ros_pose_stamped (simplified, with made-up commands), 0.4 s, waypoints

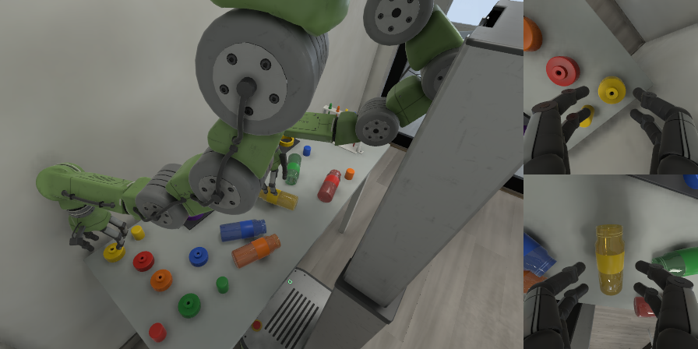R 285 -133 847, -17 -5 -98, 26 -97 0, 71, tips 18 -44 147, 18 43 147, -18 43 147, -18 -43 147. L 528 374 828, -1 0 -100, 71 71 -1, 62, tips 18 39 146, 18 -39 147, -18 -39 147, -18 39 147. Base. Camera -83 411 1507, 45 -57 -69, -77 -64 2
right_pose: {position: {x: 0.2847, y: -0.1330, z: 0.8473}, orientation: {x: 0.987, y: 0.129, z: -0.089, w: 0.014}}
right_gripper: {position: 0.0711}
right_thumb: {thumb_x: 0.0184, thumb_y: -0.0437, thumb_z: 0.1466}
right_index: {index_x: 0.0184, index_y: 0.0434, index_z: 0.1465}
right_middle: {middle_x: -0.0184, middle_y: 0.0434, middle_z: 0.1465}
right_ring: {ring_x: -0.0184, ring_y: -0.0435, ring_z: 0.1465}
left_pose: {position: {x: 0.5278, y: 0.3740, z: 0.8283}, orientation: {x: -0.384, y: -0.923, z: 0.002, w: 0.004}}
left_gripper: {position: 0.0620}
left_thumb: {thumb_x: 0.0184, thumb_y: 0.0391, thumb_z: 0.1465}
left_index: {index_x: 0.0184, index_y: -0.0389, index_z: 0.1469}
left_middle: {middle_x: -0.0184, middle_y: -0.0389, middle_z: 0.1469}
left_ring: {ring_x: -0.0184, ring_y: 0.0389, ring_z: 0.1469}
base: {forward: 0.0000, left: 0.0000, turn_left: 0.000}

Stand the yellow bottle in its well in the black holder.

right_pose: {position: {x: 0.2828, y: -0.1323, z: 0.7835}, orientation: {x: 0.988, y: 0.125, z: -0.088, w: 0.010}}
right_gripper: {position: 0.0712}
right_thumb: {thumb_x: 0.0184, thumb_y: -0.0439, thumb_z: 0.1466}
right_index: {index_x: 0.0184, index_y: 0.0438, index_z: 0.1465}
right_middle: {middle_x: -0.0184, middle_y: 0.0438, middle_z: 0.1465}
right_ring: {ring_x: -0.0184, ring_y: -0.0438, ring_z: 0.1465}
left_pose: {position: {x: 0.5292, y: 0.3725, z: 0.7666}, orientation: {x: -0.379, y: -0.925, z: 0.001, w: -0.001}}
left_gripper: {position: 0.0625}
left_thumb: {thumb_x: 0.0184, thumb_y: 0.0390, thumb_z: 0.1457}
left_index: {index_x: 0.0184, index_y: -0.0393, index_z: 0.1469}
left_middle: {middle_x: -0.0184, middle_y: -0.0393, middle_z: 0.1469}
left_ring: {ring_x: -0.0184, ring_y: 0.0392, ring_z: 0.1469}
base: {forward: 0.0002, left: 0.0000, turn_left: 0.000}
